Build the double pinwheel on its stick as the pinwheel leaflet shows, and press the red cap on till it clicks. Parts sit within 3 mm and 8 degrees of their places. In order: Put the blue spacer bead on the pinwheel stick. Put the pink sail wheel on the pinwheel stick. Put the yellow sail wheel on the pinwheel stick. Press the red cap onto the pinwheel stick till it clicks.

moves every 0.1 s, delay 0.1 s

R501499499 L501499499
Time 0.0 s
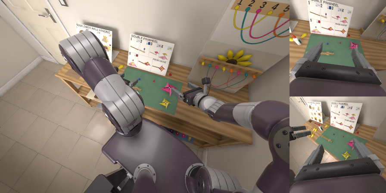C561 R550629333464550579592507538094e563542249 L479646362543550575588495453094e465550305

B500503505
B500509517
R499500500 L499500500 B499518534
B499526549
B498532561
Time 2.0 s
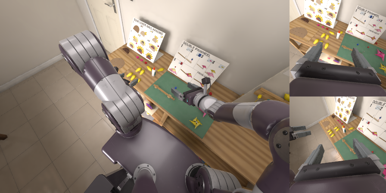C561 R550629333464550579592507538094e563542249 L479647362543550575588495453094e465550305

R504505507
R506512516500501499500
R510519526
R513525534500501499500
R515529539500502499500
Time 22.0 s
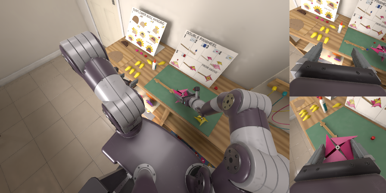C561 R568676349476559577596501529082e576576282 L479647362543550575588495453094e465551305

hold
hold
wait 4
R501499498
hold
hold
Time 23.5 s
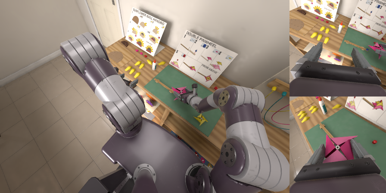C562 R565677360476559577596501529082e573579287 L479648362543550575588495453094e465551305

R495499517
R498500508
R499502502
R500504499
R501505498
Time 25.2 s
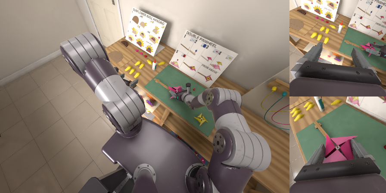C562 R563690365477559577596500529082e572592293 L479648362543550575588495453094e465551305

hold
R500499499501500500514
hold
R501499499500500500500
hold
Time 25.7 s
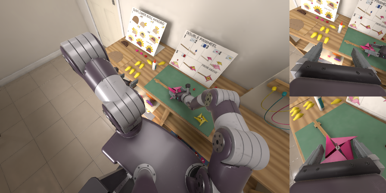C562 R563691365477559578596500528094e572593293 L479648362543550575588495453094e465551305

hold
hold
R500486498
R501473496
R509470486500498500500
R518476474500495500500
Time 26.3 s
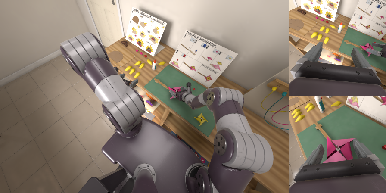C562 R564684364477558578596500529094e573585290 L479648362543550575588495453094e465551305

R526490464499493499500
R530505458499492499494
R531512455499491500500
R531513454499491500494
R532512454499491500494
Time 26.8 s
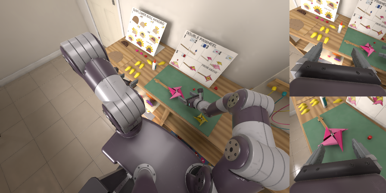C562 R578683344467559574591500541084e589582281 L479648362543550575588495453094e465551305

R531513454499491500496
R531513454499491500500
R531513454499491500500
R530512457498492499500
R527510461498493499500
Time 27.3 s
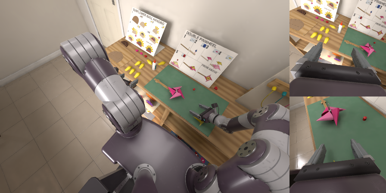C561 R594689321456560567584500555080e608587269 L479647362543550575588495453094e464551305

R519508470499494500500
R512505481499496500500
R505502491
hold
R500500499
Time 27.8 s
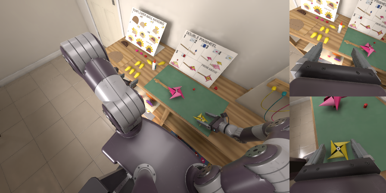C561 R601692311452561563580500561080e614590263 L479647362543550575588495453094e464551305

hold
hold
hold
hold
R498507501500500500494
R498514502
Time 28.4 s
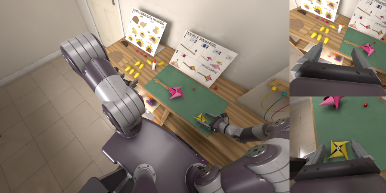C561 R601692311452561563580500561079e614591264 L479647362543550575588495453094e464551305

R498511501500500500497
R500504500
hold
hold
R499499499500501500494
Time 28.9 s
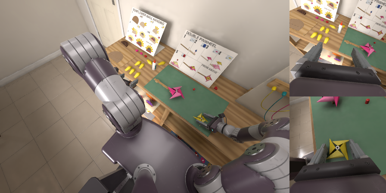C561 R601696312452561563579501561071e615594264 L479647362543550575588495453094e464551305

hold
R500499499500500500494
hold
R500499499500500500494
hold
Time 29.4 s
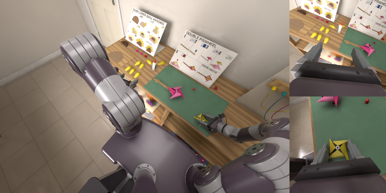C561 R601696311452561563580501560055e615594264 L479647362543550575588495453094e464551305

R499500500501500500494
hold
R499500499500500500494
hold
hold
R496488503
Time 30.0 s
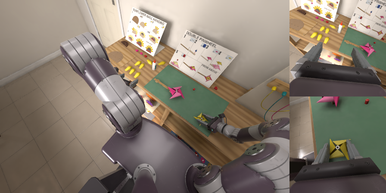C561 R600696311452561563580501560054e615594264 L479647362543550575588495453094e464551305

R492477508
R486471517500501500500
R479471525500503501500
R474477532500506501500
R471484536501509502500
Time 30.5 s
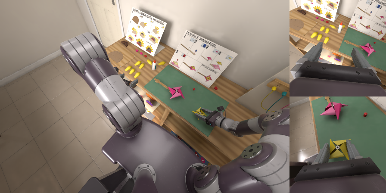C561 R592684322455561565583501556054e604582270 L479647362543550575588495453094e465551305

R470489538501510502500
R469490538500510502500
R469490538500509502500
R470491538501509501500
R471491536501509501500
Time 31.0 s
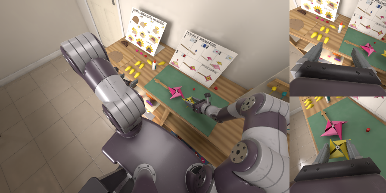C562 R575679344466561572592504540054e587578280 L479647362543550575588495453094e465551305

R474491532500508501500
R481493524500506501500
R489496515501504501500
R495497507
hold
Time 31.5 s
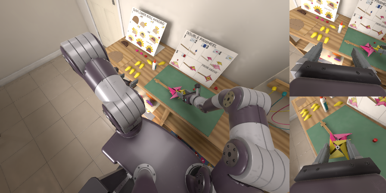C562 R568677354471560574594505532054e577578284 L479648362543550575588495453094e465551305

R500499500
hold
hold
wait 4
R495499510
R490500522
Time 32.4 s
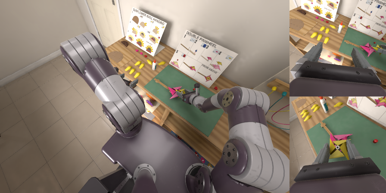C561 R567677356471560574594506532054e576578285 L479647362543550575588495453094e465551305

R489500525
R491500521500501500500
R495501512
R498502503
R500503499
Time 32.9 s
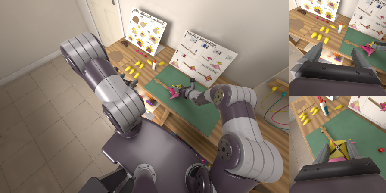C562 R563678365471560574595506532054e573582289 L479648362543550575588495453094e465551305

R500505498
hold
hold
R501499499
hold
hold
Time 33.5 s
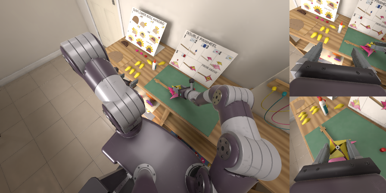C562 R563680364471560574595506532054e573583289 L479648362543550575588495453094e465551305

hold
R500504499
R500510499
R501512499
R501510499
R501506499
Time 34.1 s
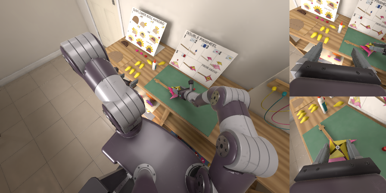C562 R563685365471560574595506532054e573587291 L479648362543550575588495453094e465551305

R500503498
hold
R500499499500500500519
hold
hold
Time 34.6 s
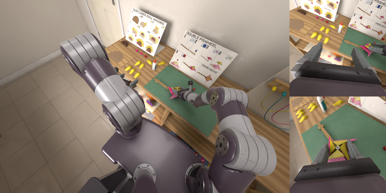C562 R563685365471560574595506532073e573588291 L479648362543550575588495453094e465551305

hold
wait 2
R500486498
R503473499
R516470503501498499500
R532477507502497499500
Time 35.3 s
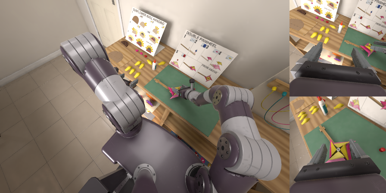C562 R566677365471560575594505533073e575581289 L479648362543550575588495453094e465551305

R544492510502496499500
R550505512503496499494
R552512512503496499500
R552515511503496499494
R546522510503497499500
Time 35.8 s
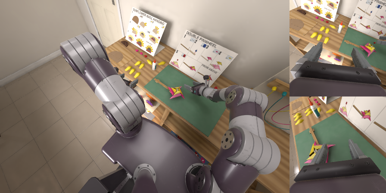C562 R590679372466557574591502541061e591591290 L479648362543550575588495453094e465551305

R540528509503498499494e526542505 Le500500499
R528529506
R516524503501501499494
R506513501
R501504500501501500497
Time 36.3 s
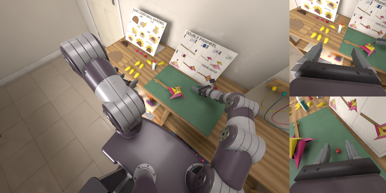C562 R603692375465556575591500542049e599608291 L478647362543550575588495453094e464551304

hold
R500500499
hold
hold
hold
hold
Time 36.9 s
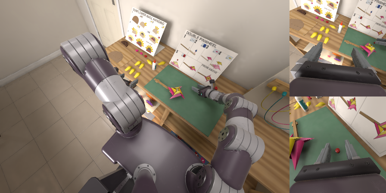C562 R603692375465555575591500542046e599608292 L479647362543550575588495453094e465551305

hold
R499503499500500500486
R498508498
R497510498
R498508498
R499505498
hold
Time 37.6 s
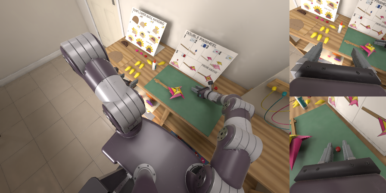C562 R602697375465555575591500542032e599612292 L479647362543550575588495453094e465551305

hold
R500499499500500500468
hold
hold
hold
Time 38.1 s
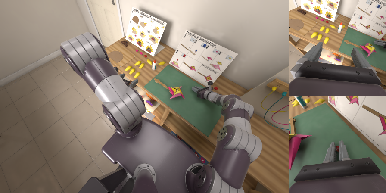C562 R602697375465556575591501542015e599612292 L479647362543550575588495453094e465551305

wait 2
R496488498
R491477495
R482469491
R473468487
R466473484
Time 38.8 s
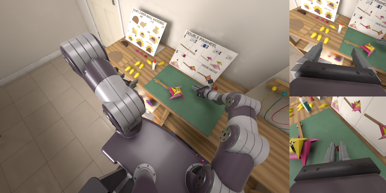C562 R594684371466555576591500541015e595598291 L479647362543550575588495453094e465551305

R460481482500500500500
R457486481500501501500
R457489481
R459490481
R463491482
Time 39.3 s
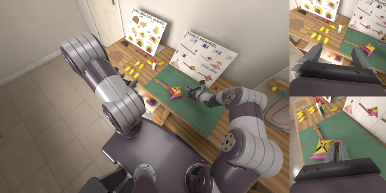C562 R573678361467555576592500540015e583584288 L479648362543550575588495453094e465551305

R472492486500500501500
R481494491
R490497495
R497499498500500500500
hold
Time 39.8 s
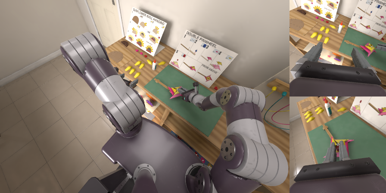C562 R566676358467555576592501539015e577580287 L479647362543550575588495453094e465551305

hold
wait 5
R497499505
R493500512
R492501513
R495500511
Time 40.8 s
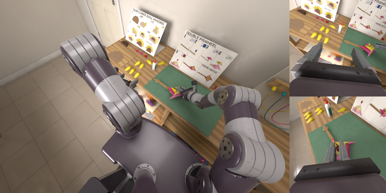C562 R563677363467556576592501540015e576582289 L479648362543550575588495453094e465551305

R497500506
R499502501
R501504498
R501505498
hold
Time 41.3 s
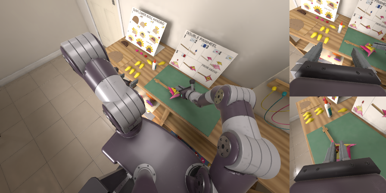C562 R563679364467555576592501540015e575584290 L479647362543550575588495453094e465551305

R500501499
hold
hold
hold
R500501499
R500503499
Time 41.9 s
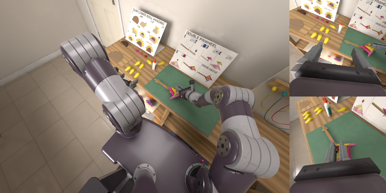C562 R563679364467555576592501540015e575585290 L479647362543550575588495453094e465551305

R500504499
R501503499
R500504498
R500505498
hold
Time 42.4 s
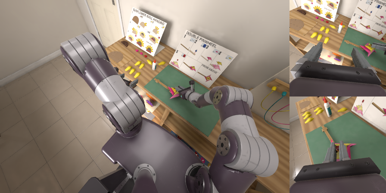C561 R563680365467555577592500539015e575586291 L479647362543550575588495453094e465551305

hold
R500502499
R500500499
R500498499
R500496498
hold
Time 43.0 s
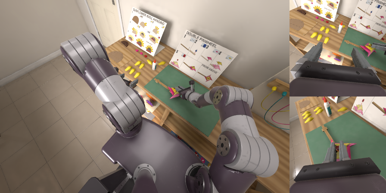C562 R563680364467555576592501539015e575585290 L479647362543550575588495453094e465551305

R500497499
hold
hold
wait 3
R501500498
R501502498
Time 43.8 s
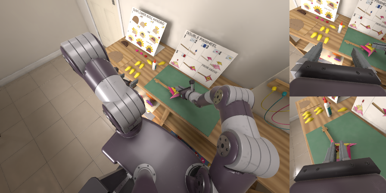C562 R563679364467555576592501540015e575584290 L479647362543550575588495453094e465551305

hold
R500500499500500500525
hold
hold
hold
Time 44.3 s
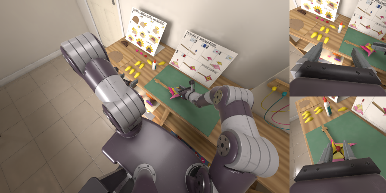C562 R563680364467556576592501540040e575585290 L479647362543550575588495453094e465551305

R500498498
R502490495
R504480490500500500530
R508475481
R511474472
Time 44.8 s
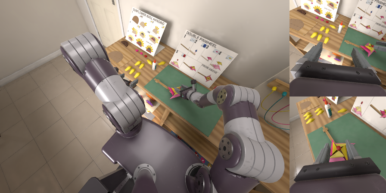C562 R565673360467556576592501539070e576578287 L479648362543550575588495453094e465551305

R515476465
R516479462
R515482463
R513484467
R510487474
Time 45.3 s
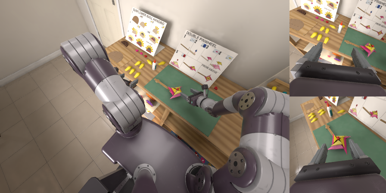C561 R573662341467555577592500539070e581566274 L479647362543550575588495453094e465551305

R507492483
R504496491
hold
R500499499
hold
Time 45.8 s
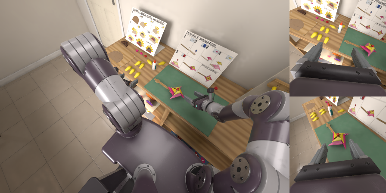C562 R574660338467555576592501539070e582563271 L479647362543550575588495453094e465551305

hold
hold
hold
hold
hold
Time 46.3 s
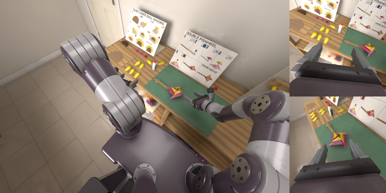C561 R574660338467555576592501540070e582563271 L479647362543550575588495453094e465551305

hold
hold
hold
hold
hold
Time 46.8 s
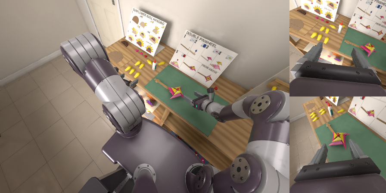C561 R574660338467555576592501540070e582563271 L479647362543550575588495453094e465551305

done
